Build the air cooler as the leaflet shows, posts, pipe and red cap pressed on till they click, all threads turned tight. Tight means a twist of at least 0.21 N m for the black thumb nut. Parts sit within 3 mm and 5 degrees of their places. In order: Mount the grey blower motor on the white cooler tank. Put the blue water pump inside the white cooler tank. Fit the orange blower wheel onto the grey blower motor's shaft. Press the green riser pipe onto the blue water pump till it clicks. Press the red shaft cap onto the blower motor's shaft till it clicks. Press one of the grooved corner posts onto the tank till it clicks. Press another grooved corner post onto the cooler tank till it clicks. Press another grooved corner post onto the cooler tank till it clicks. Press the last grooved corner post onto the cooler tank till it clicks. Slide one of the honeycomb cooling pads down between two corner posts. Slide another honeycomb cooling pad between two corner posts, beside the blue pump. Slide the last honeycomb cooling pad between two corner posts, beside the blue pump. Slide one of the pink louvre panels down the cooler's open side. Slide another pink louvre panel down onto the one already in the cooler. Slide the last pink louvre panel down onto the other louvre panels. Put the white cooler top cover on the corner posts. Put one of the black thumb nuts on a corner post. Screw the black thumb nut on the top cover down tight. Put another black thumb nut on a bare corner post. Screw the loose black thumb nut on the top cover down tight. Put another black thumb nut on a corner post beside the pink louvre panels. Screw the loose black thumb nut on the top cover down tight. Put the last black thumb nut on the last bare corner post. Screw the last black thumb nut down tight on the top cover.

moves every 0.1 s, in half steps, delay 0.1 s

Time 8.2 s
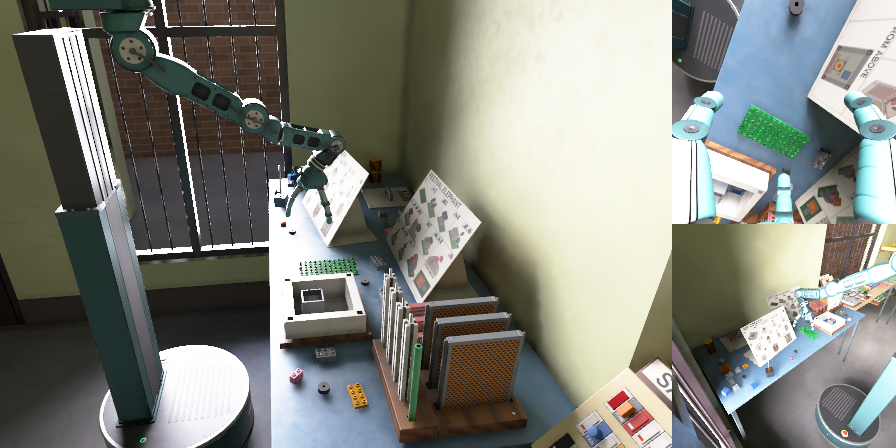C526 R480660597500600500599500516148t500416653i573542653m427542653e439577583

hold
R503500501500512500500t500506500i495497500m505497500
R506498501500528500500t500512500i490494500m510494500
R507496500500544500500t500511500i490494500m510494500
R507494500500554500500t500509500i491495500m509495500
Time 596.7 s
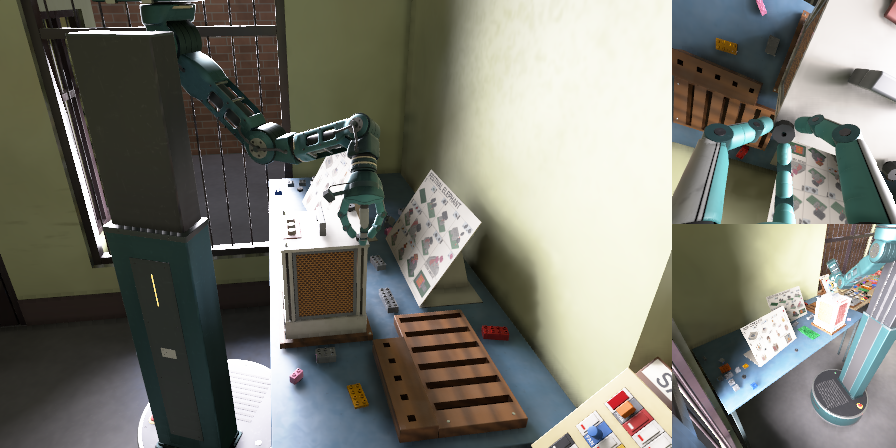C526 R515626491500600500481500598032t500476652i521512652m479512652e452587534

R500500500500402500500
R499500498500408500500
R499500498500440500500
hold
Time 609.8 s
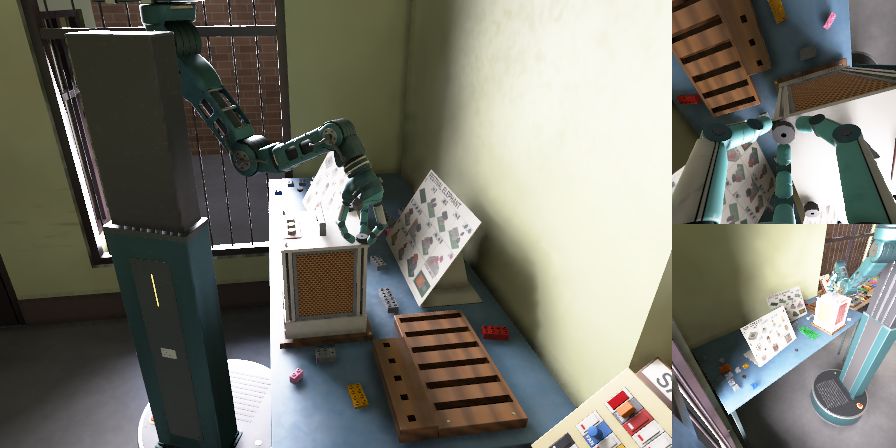C526 R515626491501600500422500563033t500475652i521512652m479512652e447591532

Rt500502500i498499500m502499500
Rt500508500i496498500m504498500
Rt500510500i496498500
R500498500500502500500t500505500i496498500m504497500
R500498500500504500500t500499500i496497500m501500500
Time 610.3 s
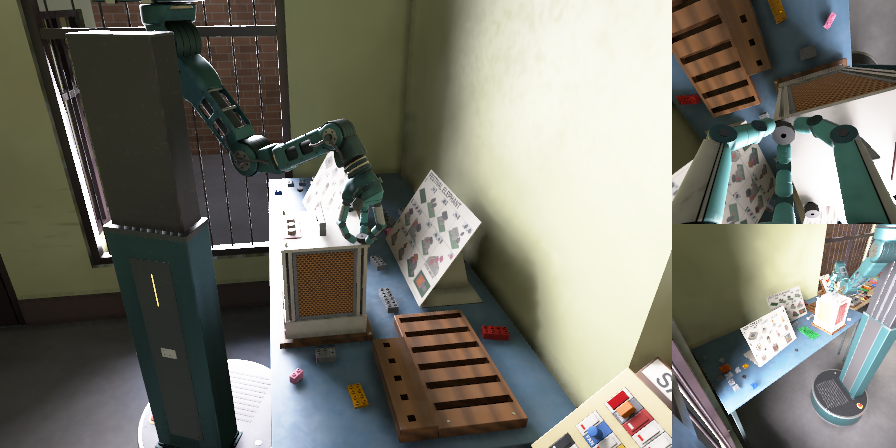C526 R515626491501600500422501563025t500481653i518511653m481511653e447590532

R498500501500510500500t500502499i499499499m502499499
R498500501500532500500t500518492i481489489m520488489
R500500500500556500500t500532481i467481474m535480473
R500500500500568500500t500531481i467481474m534480473
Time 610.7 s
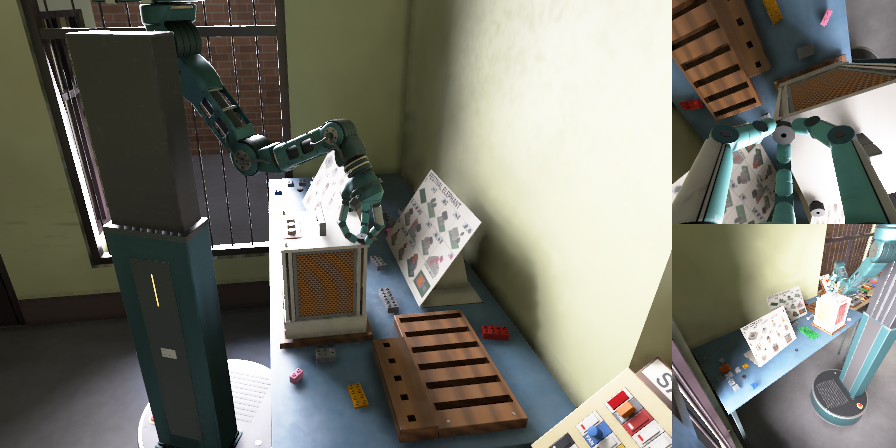C526 R515626491501600500433500575021t500482653i516509652m483510652e448590533

R500498500500570500500i468481475m533481475
R498498501501570502500t500529482
R498498501501570502500i467481474
R498498501500570500500
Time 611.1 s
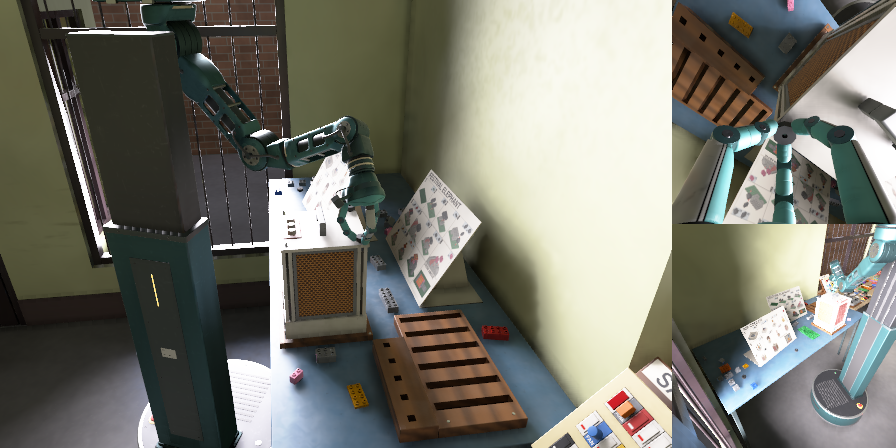C526 R515627491500600500477500597020t500483652i516509652m484509652e454585534

R498498501498572501500t500532479i463478469m536479470
R498498501498572501500t500529482i467480474m532481475
R498498501500570500500t500530481i465479472m534480473
R499498503500570500500t500533477i462477466m538478467
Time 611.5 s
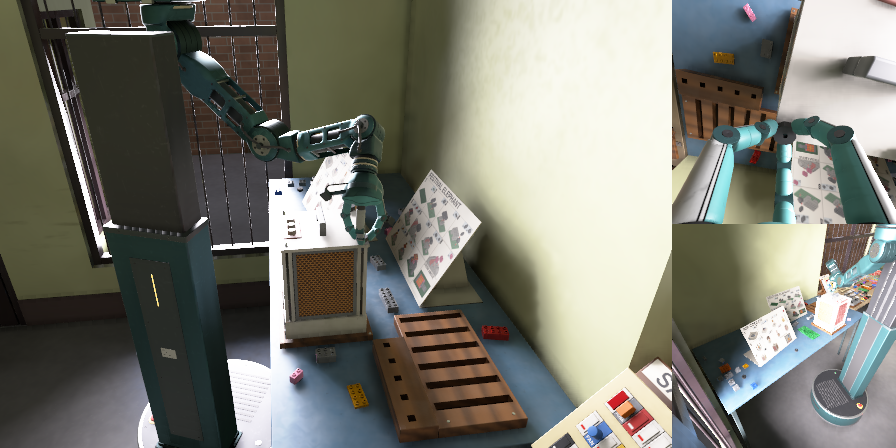C526 R515627490500600500528500596020t500483652i516509652m484509651e461578533

R499498503500570500500t500537474i459476460m541476462
R499496503500570500500t500538472i457475457m542476459
R499496503502566499500
R499496503500544500500
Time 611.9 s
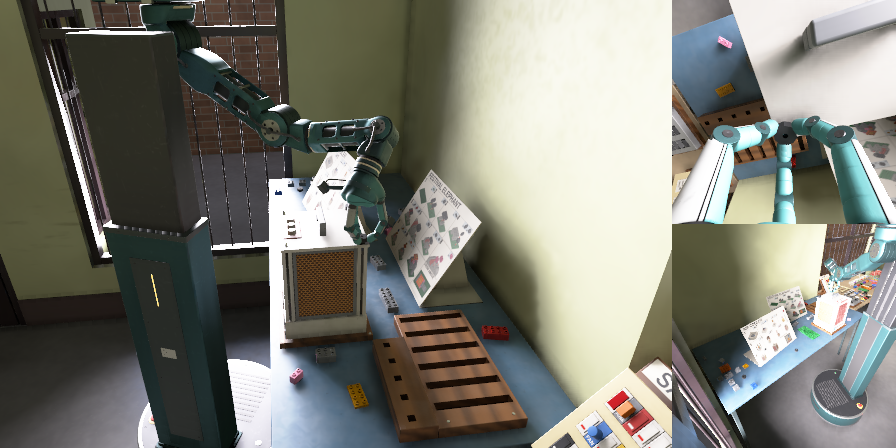C526 R515627490500600500570500572019t500484652i516509652m484509651e468566529

hold
hold
hold
Rt500521489i474484483m524486484
Rt500499500i499500500m501500500
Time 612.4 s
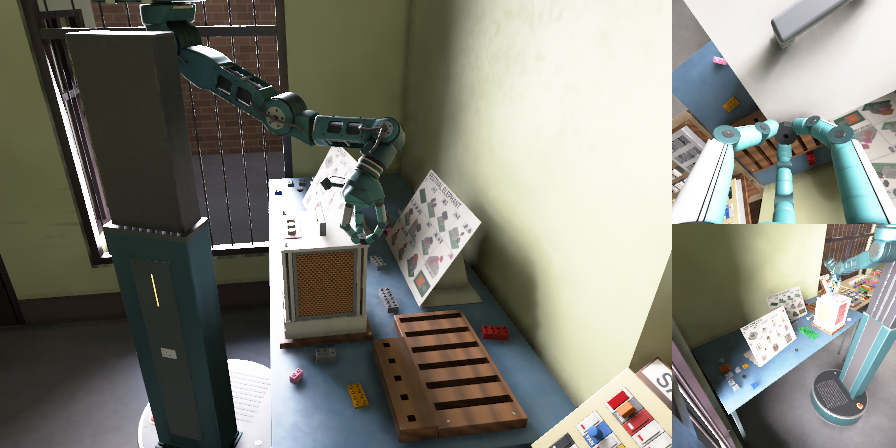C526 R515627490499600500578501562019t500484652i517510652m484509651e469563528

R501498502501496497500i501500500m499500500
R499498503502494499500t500499500m499500500
R499500503500492500500t500499499i501500499m499500499
R501500502500488500500t500499499i501501499m499501499
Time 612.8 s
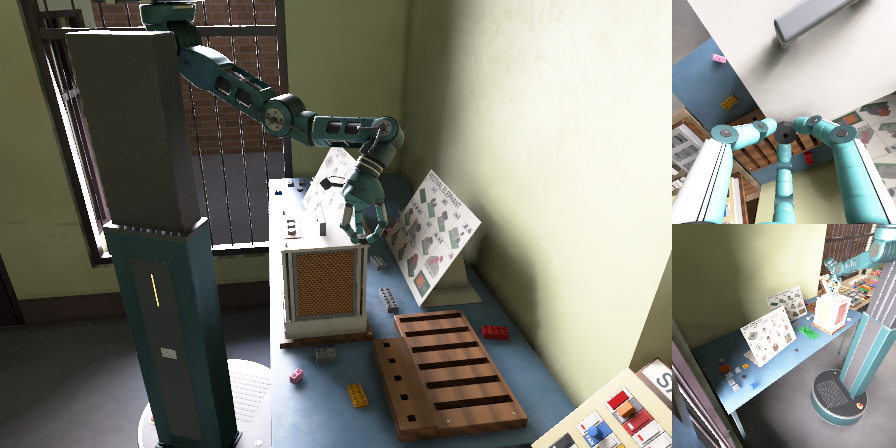C526 R515626490500600500576500565025t500480652i519511652m482511652e468564528

R501500502500458500500t500495500i504502500m497502500
R500500500500426500500t500494500m495503500
R498500501500406500500i502501501m497502501
R497498499499402498500t500498500
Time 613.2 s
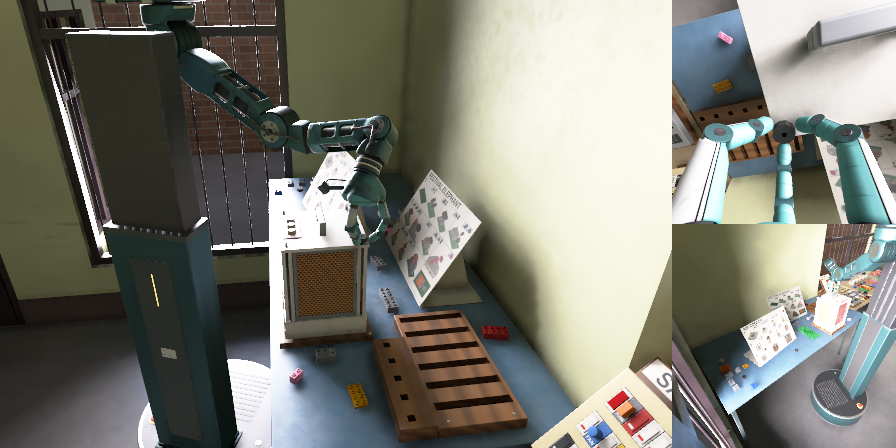C526 R516626491500600500541500591034t500474652i522513652m478513652e462576532

R497500499499402498500
R497500499500402500500
R500500500500402500500t500501500
R500500500500402500500
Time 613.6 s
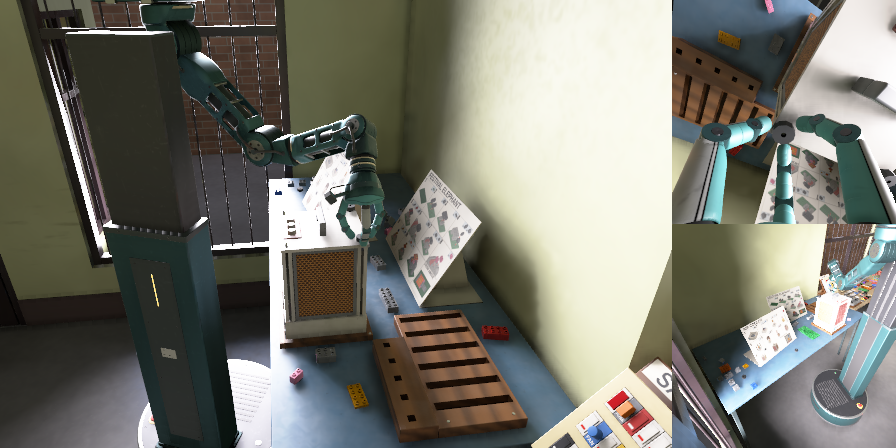C526 R515626491500600500472500596035t500474652i522513653m478513652e453586534

R497500499500404500500
R499500498499410498500
R499500498499442498500
R500500500500476500500
